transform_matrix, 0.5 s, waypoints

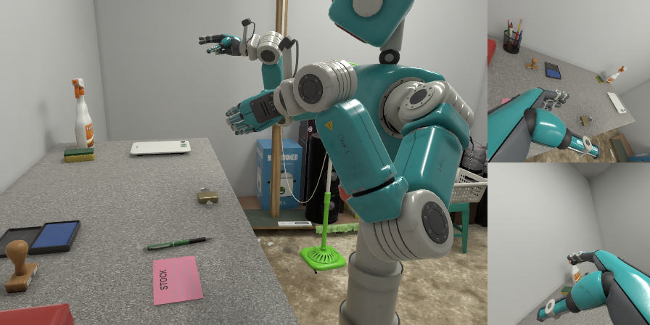R 345 -310 384, 97 7 -22, 14 -93 33, 63, tips 10 -8 81, 16 69 82, 4 70 83, -6 27 44, -14 25 41. L 315 74 286, -13 -98 -17, -92 5 39, 63, tips 10 8 81, 14 -69 82, 3 -70 83, -8 -70 80, -19 -69 68. Camera 449 647 372, -20 -94 -29, -98 21 1
right matrix: 0.179 0.138 0.974 0.345 0.352 -0.933 0.068 -0.310 0.919 0.331 -0.215 0.384; gripper: 0.063; thumb: 0.010 -0.008 0.081; index: 0.016 0.069 0.082; middle: 0.004 0.070 0.083; ring: -0.006 0.027 0.044; little: -0.014 0.025 0.041
left matrix: 0.367 -0.921 -0.129 0.315 -0.209 0.054 -0.976 0.074 0.907 0.385 -0.173 0.286; gripper: 0.063; thumb: 0.010 0.008 0.081; index: 0.014 -0.069 0.082; middle: 0.003 -0.070 0.083; ring: -0.008 -0.070 0.080; little: -0.019 -0.069 0.068

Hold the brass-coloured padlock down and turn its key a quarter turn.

right matrix: 0.178 0.138 0.974 0.345 0.353 -0.933 0.068 -0.310 0.919 0.332 -0.215 0.384; index: 0.015 0.069 0.082; ring: -0.007 0.027 0.044; little: -0.014 0.026 0.039
left matrix: 0.366 -0.922 -0.130 0.315 -0.208 0.055 -0.977 0.074 0.907 0.384 -0.172 0.286; gripper: 0.047; index: 0.010 -0.069 0.082; middle: 0.003 -0.029 0.053; ring: -0.007 -0.026 0.044; little: -0.014 -0.025 0.042
